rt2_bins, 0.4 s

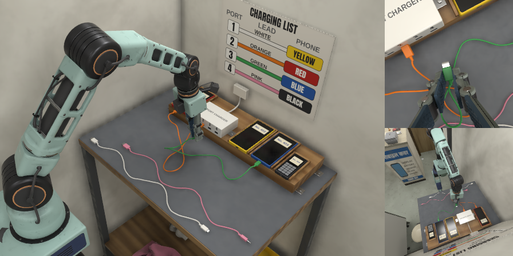R 570 -46 947, 17 -4 -99, -23 -97 0, 15. Base. Camera -196 -740 1843, 56 52 -65, 69 -72 2

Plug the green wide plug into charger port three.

0 135 151 118 128 128 166 254 128 128 128
